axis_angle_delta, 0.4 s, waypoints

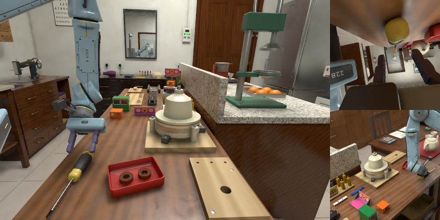R 348 -84 59, -40 -66 -64, 86 -52 0, 49. Base. Camera 323 -576 312, 53 79 -31, 84 -55 2

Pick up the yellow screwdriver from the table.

position: 1.0 -0.1 -3.9; rotation: 0.00 0.02 -1.00 1.8
base: 0.0 0.0 0.0
